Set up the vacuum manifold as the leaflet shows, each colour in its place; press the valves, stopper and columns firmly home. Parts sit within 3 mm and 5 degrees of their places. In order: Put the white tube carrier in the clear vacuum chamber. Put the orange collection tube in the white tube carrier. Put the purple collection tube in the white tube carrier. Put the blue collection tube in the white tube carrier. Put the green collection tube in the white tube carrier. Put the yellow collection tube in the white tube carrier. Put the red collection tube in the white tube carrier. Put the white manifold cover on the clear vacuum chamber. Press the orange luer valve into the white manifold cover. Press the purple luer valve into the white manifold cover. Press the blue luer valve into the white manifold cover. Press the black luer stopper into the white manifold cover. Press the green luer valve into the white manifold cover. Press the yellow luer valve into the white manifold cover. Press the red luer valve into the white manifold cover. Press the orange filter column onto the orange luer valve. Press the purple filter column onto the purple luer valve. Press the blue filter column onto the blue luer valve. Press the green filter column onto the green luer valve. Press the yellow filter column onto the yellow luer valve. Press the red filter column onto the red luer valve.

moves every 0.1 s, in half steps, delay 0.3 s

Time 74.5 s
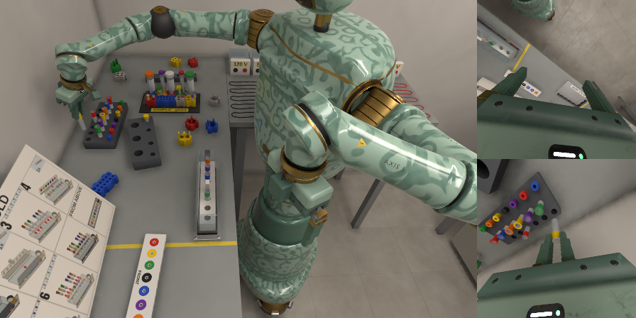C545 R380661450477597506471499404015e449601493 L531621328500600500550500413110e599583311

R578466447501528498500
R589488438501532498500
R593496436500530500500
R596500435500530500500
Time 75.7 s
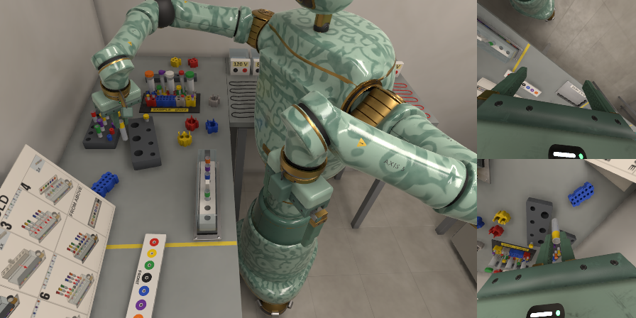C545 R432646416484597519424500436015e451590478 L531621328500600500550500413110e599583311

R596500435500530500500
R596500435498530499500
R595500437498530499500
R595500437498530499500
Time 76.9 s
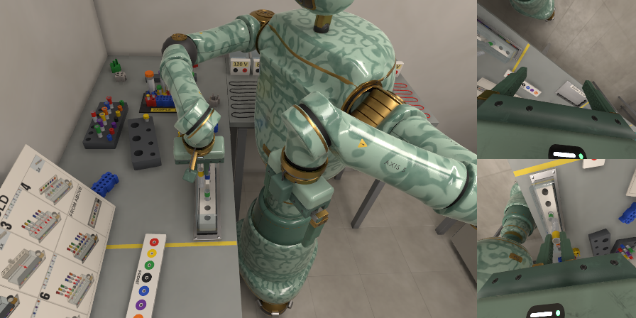C545 R490654379499597525400501493015e471602435 L531621328500600500550500413110e599584311

R501542503
R499520502
hold
hold
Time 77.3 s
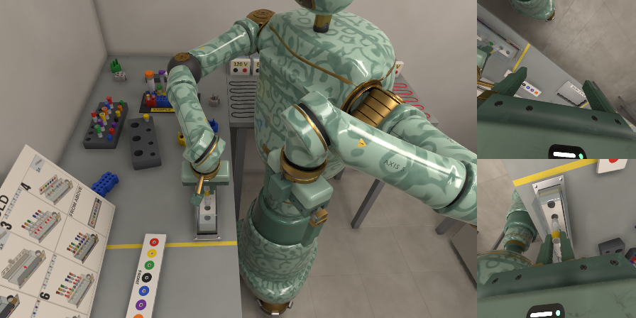C545 R491669378500597525400501494015e472612435 L531621328500600500550500413110e599584311

R502500501
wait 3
R502504501
R502512501
R500518500
R500522500
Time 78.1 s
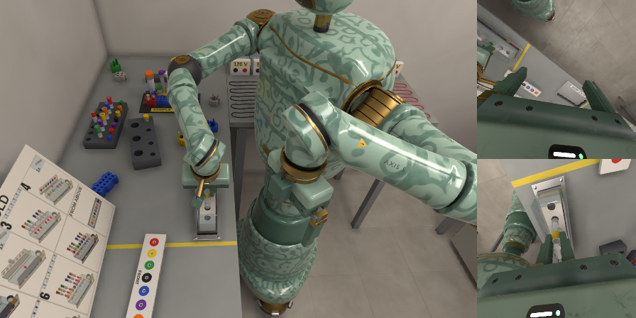C545 R491670378500597524400501494015e472613435 L531621328500600500550500413110e599584311

R502528501
R502532501
R500528500
R500520500
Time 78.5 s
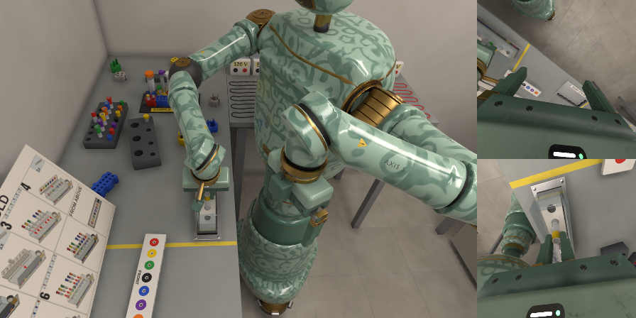C545 R491674378500597525400501494015e473616435 L531621328500600500550500413110e599584311

R502510501
hold
hold
R500500500
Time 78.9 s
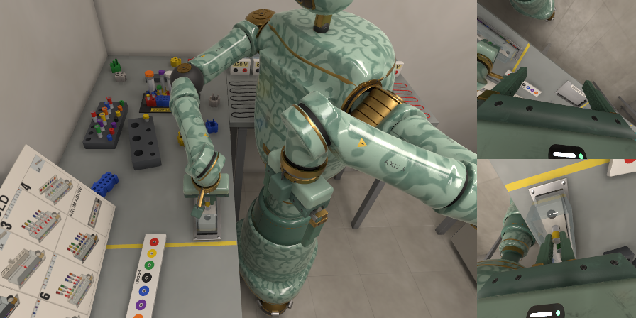C545 R491679378500597525400501494015e474618434 L531621328500600500550500413110e599584311

hold
hold
hold
hold
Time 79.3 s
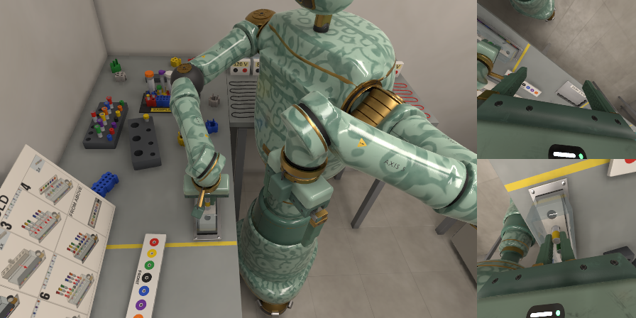C545 R491679378500597525400501494015e474618434 L531621328500600500550500413110e599584311

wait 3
R500500500500500500510
R500500500500500500507
hold
hold
R502498501
R501488503
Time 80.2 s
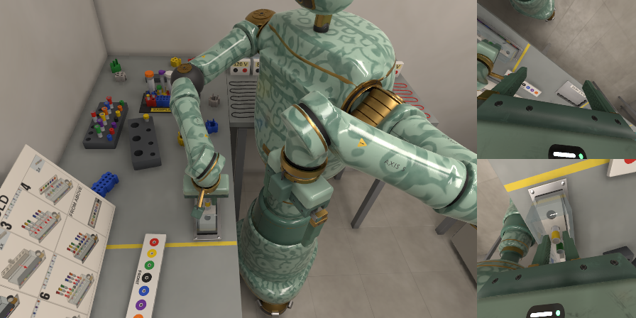C545 R491679378500597525400501494022e474618434 L531621328500600500550500413110e599584311

R499472502
R497446505
R490422510
R471424528500494500500
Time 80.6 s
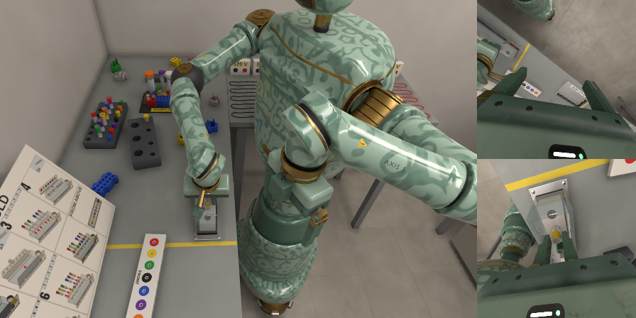C545 R491677378500597525400501494022e473616435 L531621328500600500550500413110e599584311

R445446552500484500500
R425472570500478500500
R418490577500478500500e446486582
R417498578500478500500e453492579
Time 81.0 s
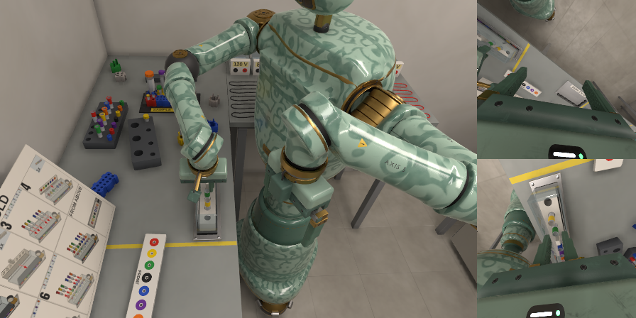C545 R486663382498597524400501491022e466606441 L531621328500600500550500413110e599584311

R417500578503476499500e459488584
R417500578503476499500e466486581
R417500578502478501500
R415500577500478500500
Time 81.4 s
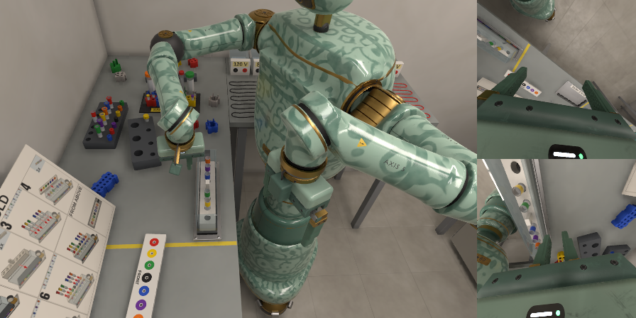C545 R469661398494597523403501474022e456603458 L531621328500600500550500413110e599584311

R417498578500478500500
R420498576502478501500
R418498577502478501500
R419500575500478500500
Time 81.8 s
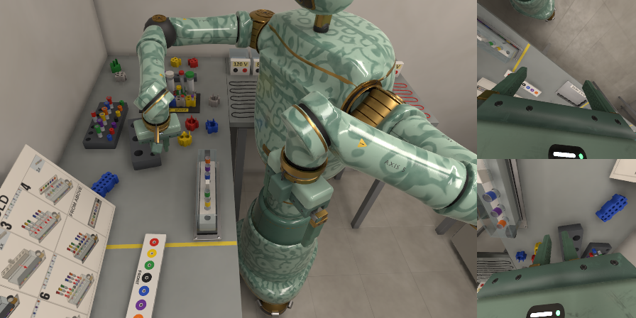C545 R450661414491597521409501458022e450600476 L531621328500600500550500413110e599584311

R415500577500476500500
R418500577500476500500e503498566
R418498577502478501500e506502562
R419498575501478503500
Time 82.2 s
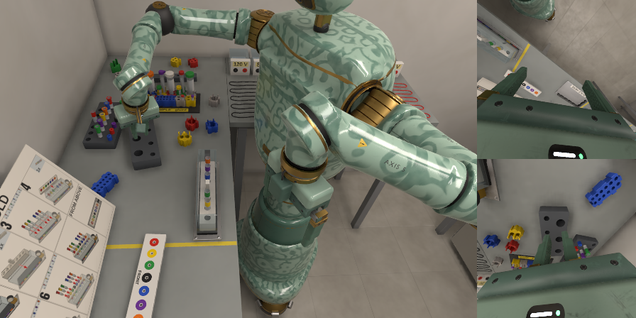C545 R432661429487597519418500443022e449598492 L531621328500600500550500413110e599584311

R418500577502478501500
R418498577500478500500
R419500575500478500500
R419498575500478500500
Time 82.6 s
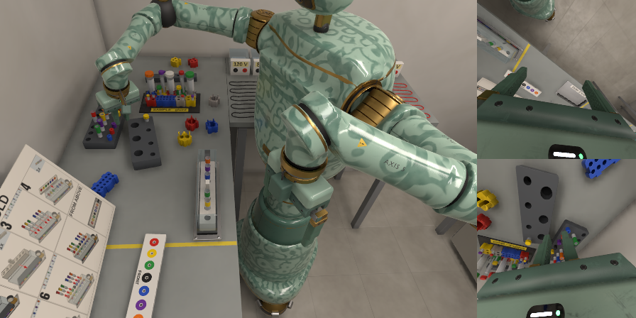C545 R414661445484597517428500430022e450598504 L531621328500600500550500413110e599584311

R419498575502478501500
R420506576502476501500
R424518571500474500500
R437540559499480502500
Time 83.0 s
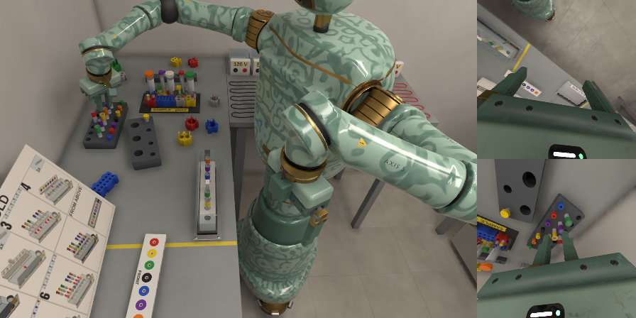C545 R396661461482597513441500419022e451599510 L531621328500600500550500413110e599584311

R458566539501490503500
R480568518
R493552503
R501528498
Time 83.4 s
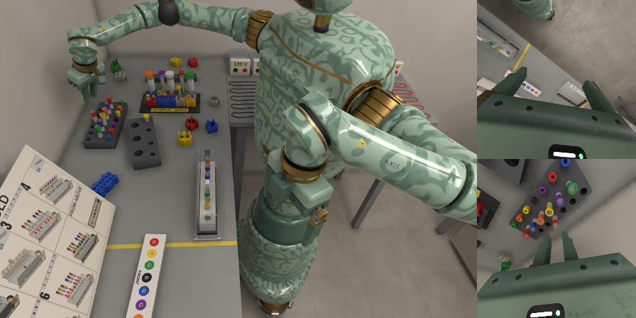C545 R381667475479597510454499411022e451604510 L531621328500600500550500413110e599584311

R503512499
hold
hold
R501498498
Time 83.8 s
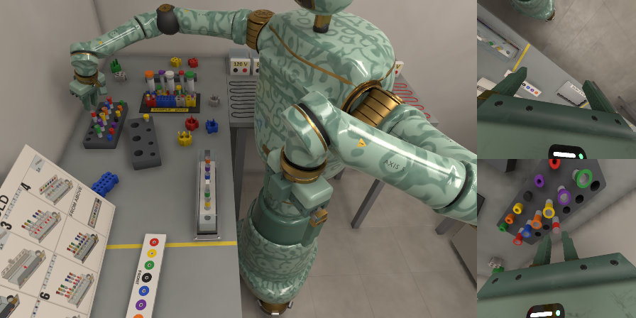C545 R379677476479597510454499411022e451608508 L531621328500600500550500413110e599584311

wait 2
R500502500500498500500
R498514499
R497526498
R497528501
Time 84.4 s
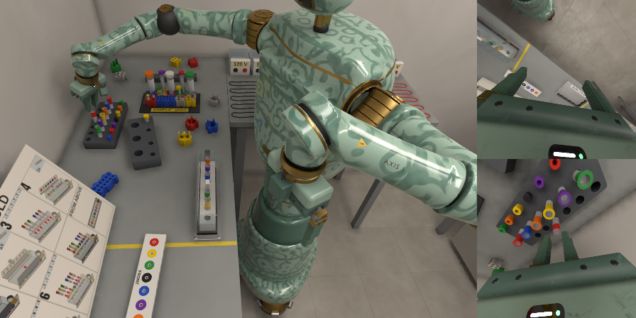C545 R379677476478597510454499411022e451608508 L531621328500600500550500413110e599584311

R499526502
hold
R503504499
hold
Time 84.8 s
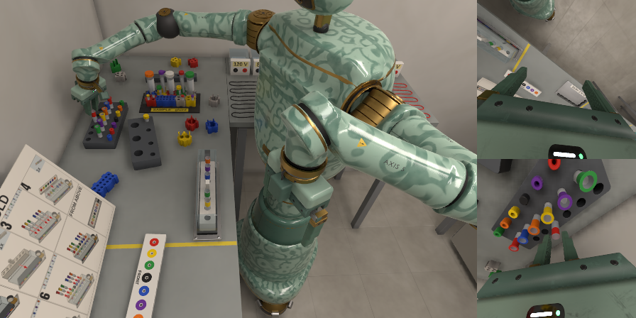C545 R378682476478597510455499411022e451611506 L531621328500600500550500413110e599584311

hold
hold
R500500500498498499490
hold
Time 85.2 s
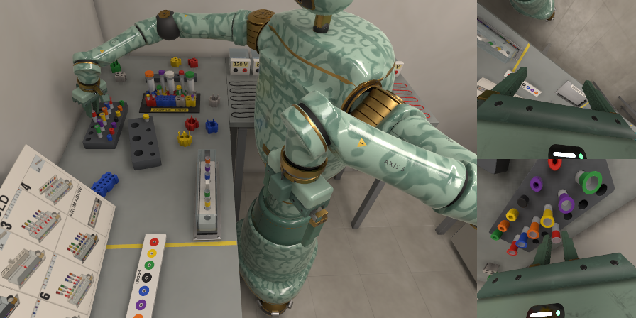C545 R378683476478597510455499411022e451611506 L531621328500600500550500413110e599584311

R500498500500500500500
hold
hold
hold
hold
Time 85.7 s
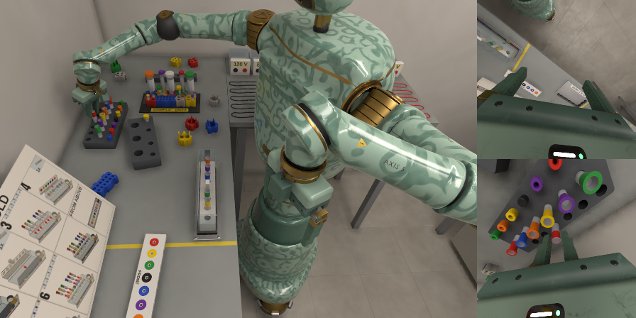C545 R378683476479597510455499411022e451611506 L531621328500600500550500413110e599584311

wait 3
R502490501
R502472501
R500448500
R500426500
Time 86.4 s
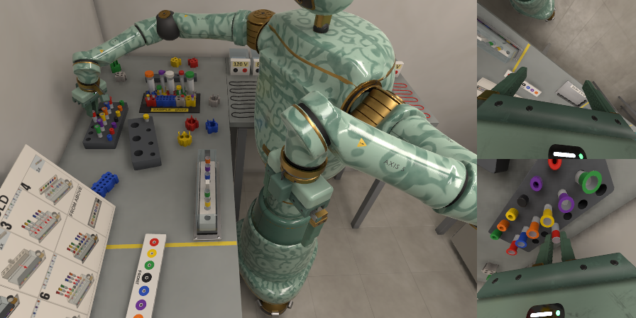C545 R378683476479597510455499411015e451611506 L531621328500600500550500413110e599584311

R500412500
R502408501
R506406495500502500500
R517406483
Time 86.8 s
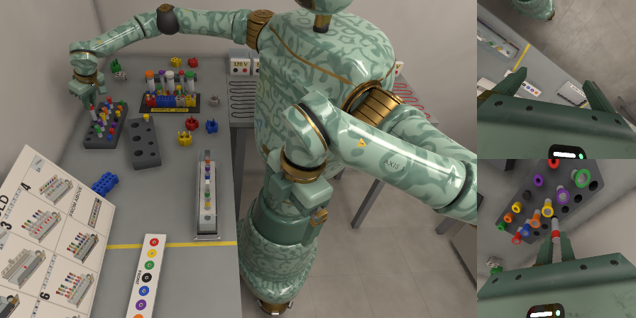C545 R378671476478597509456499410015e451604509 L531621328500600500550500413110e599584311

R537420465500508500500
R559448443501518498500
R573474429501524498500
R581492422500524500500
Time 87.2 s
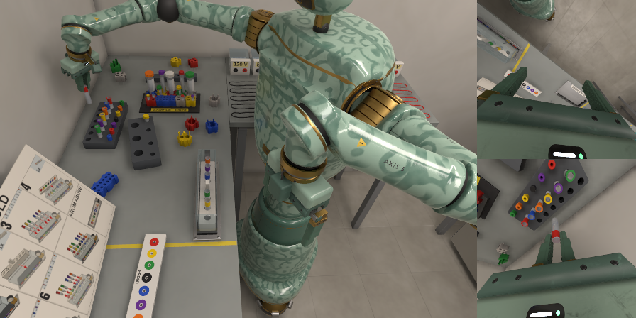C545 R381651473478597510454498411015e452594510 L531621328500600500550500413110e599584311

R582500420498522499500
R582502420498522499500
R583502419498522499500
R582500416500522500500
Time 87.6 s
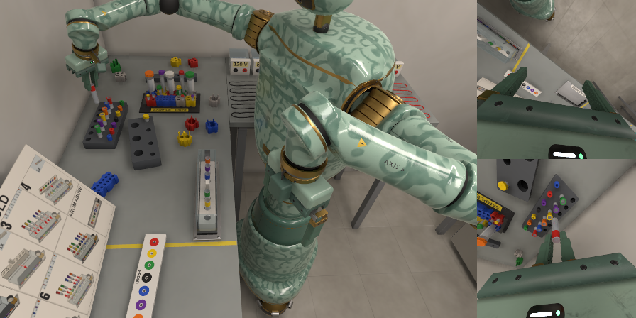C545 R396646459480597514441499419015e452590508 L531621328500600500550500413110e599584311

R584500417499522497500
R583500419499522497500e491506443
R581500422498522499500
R581502422500522500500
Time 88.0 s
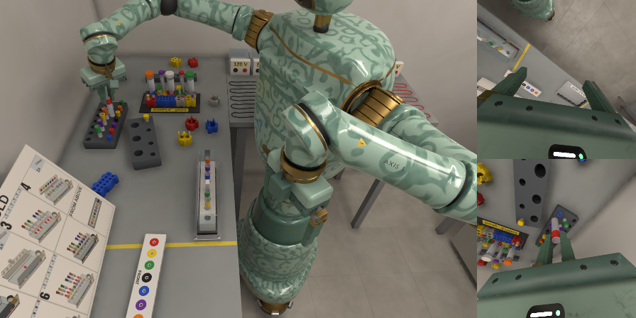C545 R414646442483597517428499430015e451589499 L531621328500600500550500413110e599584311

R581500422500522500500
R581500422498522499500
R581500422498522499500
R582500420500522500500
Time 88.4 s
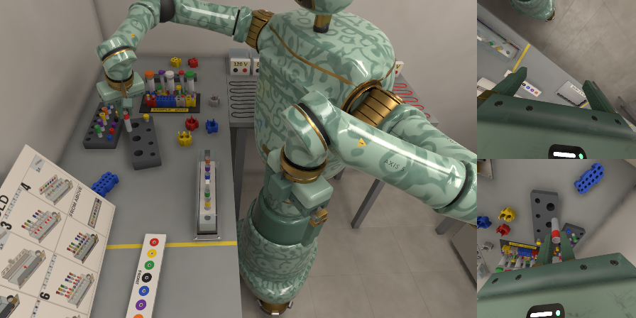C545 R432646426486597520418500443015e450590484 L531621328500600500550500413110e599584311

R583500419500520500500
R583498419498520499500
R581498422498522499500e528516417
R581500422500522500500
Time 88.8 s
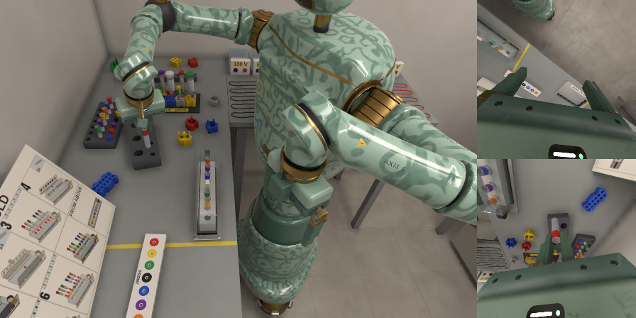C545 R450646409490597522410500457015e453591467 L531621328500600500550500413110e599584311

R581502422500522500500
R581500422498522499500
R582500423497522501500
R583504422499522502500
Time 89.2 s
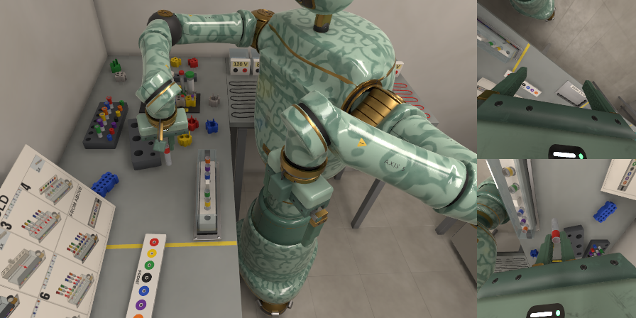C545 R467646392494597524404501472015e461593449 L531621328500600500550500413110e599583311

R573524429500520500500
R556556444498514499500
R534580465497508501500e530564470
R515586486e514566487
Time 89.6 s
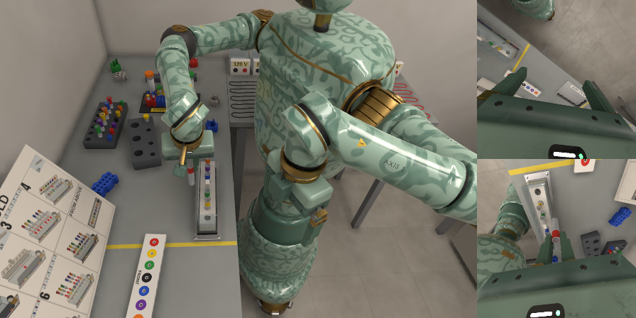C545 R485647376498597525401501488015e475596432 L531621328500600500550500413110e599583311

R501574498
R499554502
R499532502
hold
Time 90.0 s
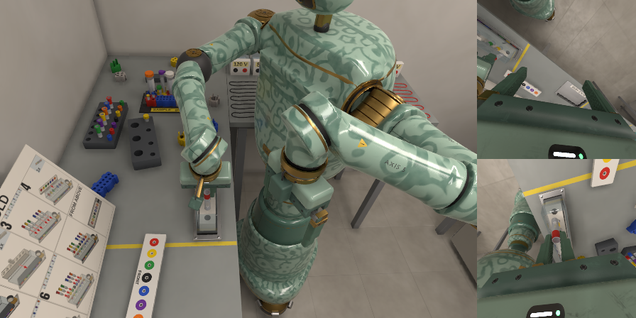C545 R492663370500597525400501494015e480608428 L531621328500600500550500413110e599584311

hold
hold
hold
hold
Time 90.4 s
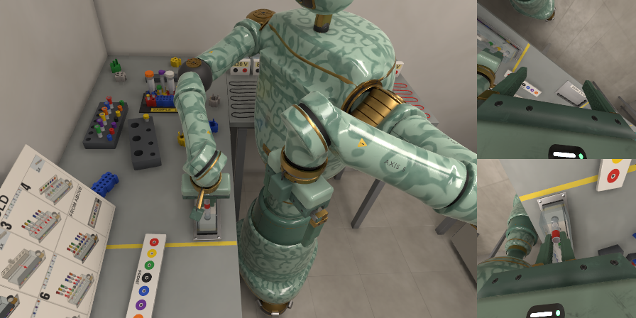C545 R491669370499597524400501494015e480611428 L531621328500600500550500413110e599583311

R501500503
R501502503
R499506502
R499510502
R502516501
R502522501
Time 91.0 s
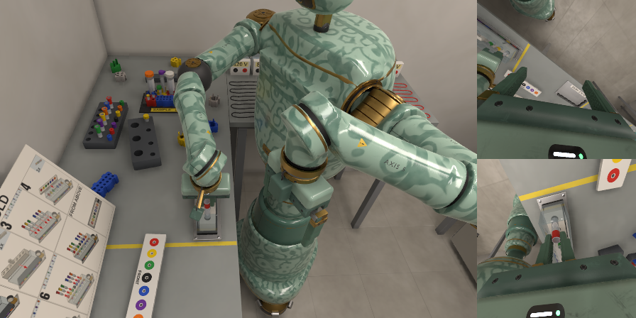C545 R491670370499597524400501494015e480611428 L531621328500600500550500413110e599584311

R500528500
R500530500
R502528501
R502520501
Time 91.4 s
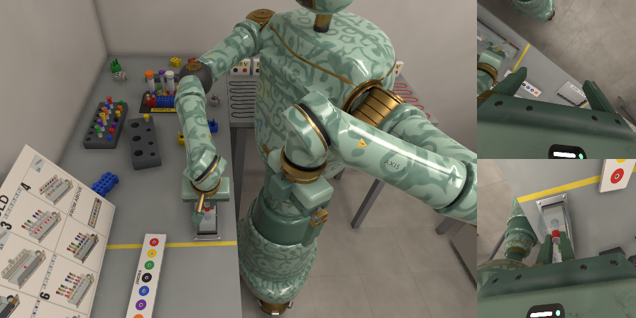C545 R491674370499597524400501494015e480614428 L531621328500600500550500413110e599583311

R500510500
hold
hold
hold
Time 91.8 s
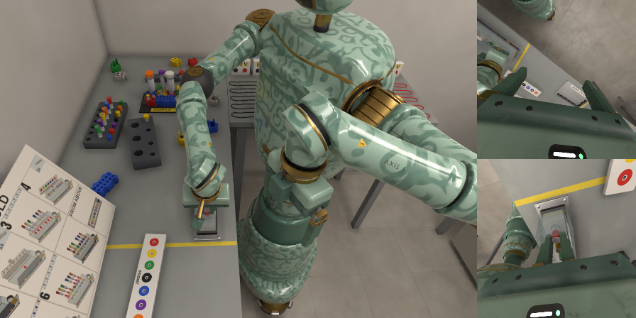C545 R491679370500597524400501494015e481616428 L531621328500600500550500413110e599583311

R500500500
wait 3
R500500500500500500510 L500498500500500500470
R500500500500500500507
hold
hold
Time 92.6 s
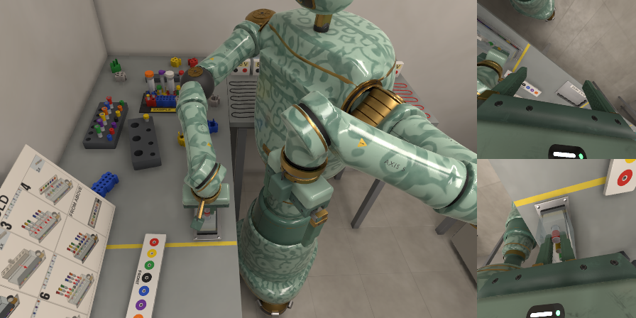C545 R491679370500597524400501494015e481616428 L531621328500600500550500413099e599583311

hold
hold
R501492503 L496504502500498500500
R501476503 L482510502500492500500
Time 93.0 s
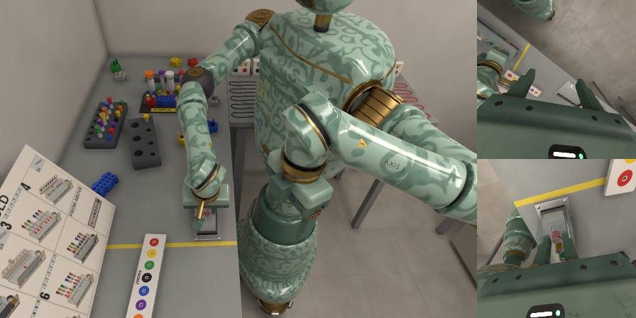C545 R491679370499597524400501494022e481616428 L531621328500600500550500413080e599583311

R498454503 L462520503500484500500
R497428508 L440532502500474500500
R491416520 L424540501500468500500
R480420547497500501500 L414544501499464502500
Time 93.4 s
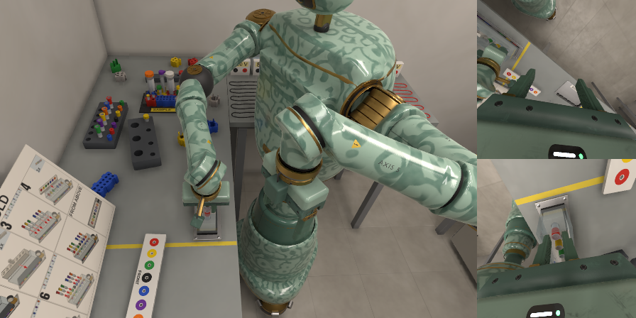C545 R491674370499597524400501494022e480613428 L527624328500600500555500417080e596583311

R470434572496502499500 L410546503499462502500
R464446587494502498500e425480587 L407546504501460503500
R462458593494500498500 L408546502501462503500
R463462596494500498500 L408548502499462502500
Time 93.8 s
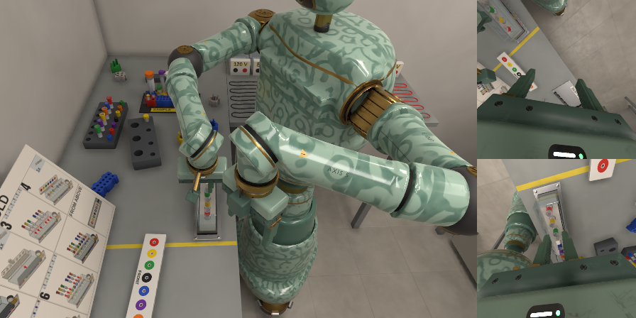C545 R487658379499598522400500494022e469603437 L510633328501600500575499433080e579581311

R463464596496500499500 L411548502499462502500
R462462598496500499500 L410548503501460503500
R462462598496500499500 L408546502501460503500
R461462595496500499500e474490608 L410546501499462502500
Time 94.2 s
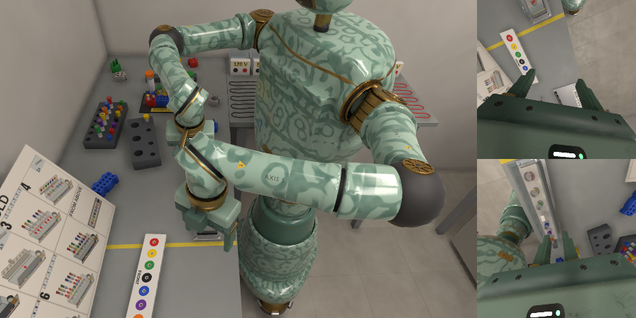C545 R479649398499599516400500494022e456600458 L490643328501600500590499457080e561583315

R461462595494500498500e483492610 L414548501499462502500
R461464595496502499500 L418554502499462502500
R462462598496502499500 L428562502499464502500
R462462598496500499500 L446580501499476502500
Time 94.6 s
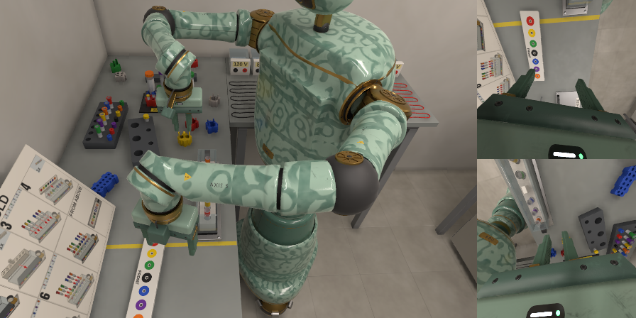C545 R470641418500599511400500493022e450597481 L471654327501600500599499484080e543588323

R461464595496500499500 L463590501499488504500
R461462595496500499500 L481592499
R461462595494500498500 L494578498
R463462596494500498500 L500556500
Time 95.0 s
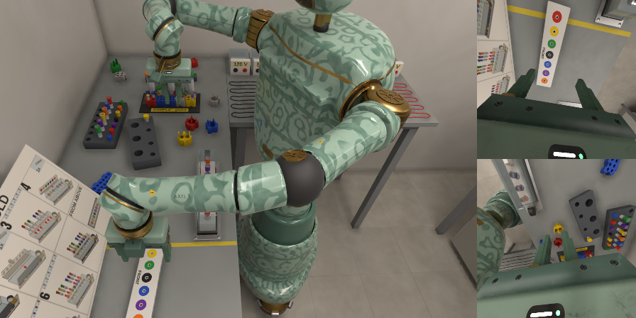C545 R461633438500600507400500494022e451593505 L459670328501600500600499502080e530600332

R462462593496500499500 L502536501
R464466587496500499500 L502516501500500500500
R470472574
R478480553497500501500
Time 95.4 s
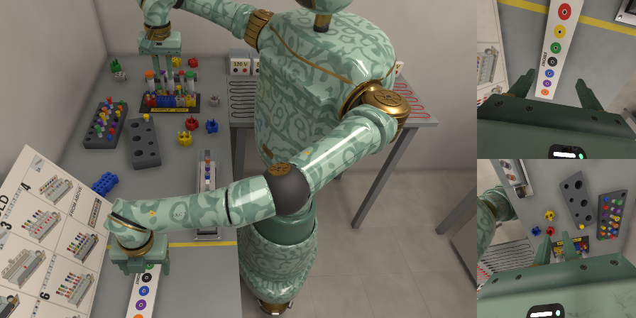C545 R453625458500600501400501494022e459591526 L459683328500600500600500503080e528608334

R487488530
R495494514
hold
L500498500
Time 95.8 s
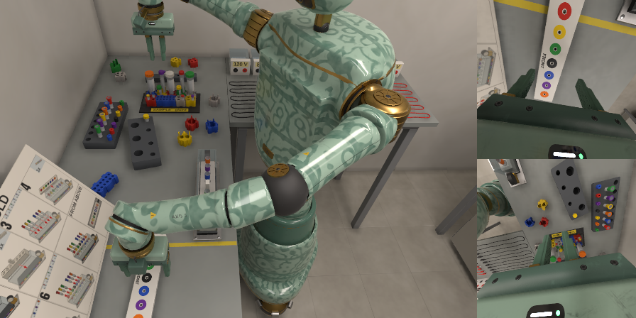C545 R447621469501600498400500493022e465591536 L459684328500600500600500503080e528609334

hold
L499504502
L494520505
L489540509500502500500
L486554510500504500500
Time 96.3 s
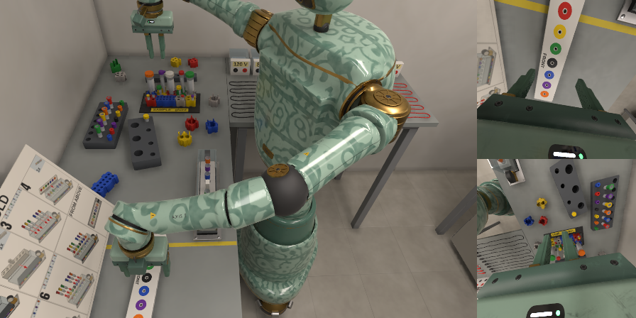C545 R447620470500600499400500493022e465591536 L459684328500600500600500503080e528609334

L486556510
L491546506
L497530501
L501512498
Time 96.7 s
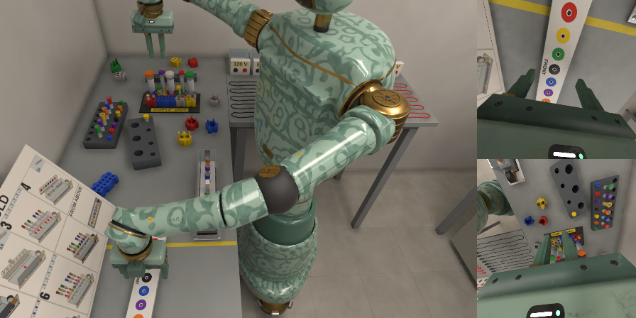C545 R447620470500600499400500493022e465591536 L456693329500600501600500501080e523617342

hold
L500498500
hold
hold
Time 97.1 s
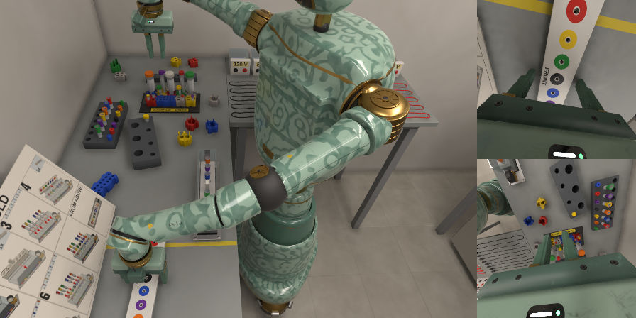C545 R447620470500600499400500493022e465591536 L455698330500600500600500501080e522620344

hold
L502500501502500501460
L502500501502500501460
L500498500500500500460
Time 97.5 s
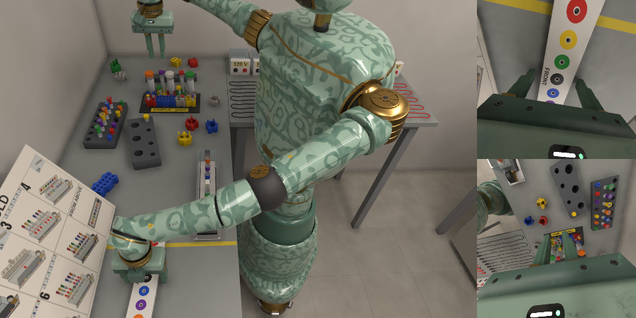C545 R447620470500600499400500493022e465591536 L455698330500600500600500501080e522620344

L500498500500500500490
L500498500500500500490
L503498499500500500490
L503492499
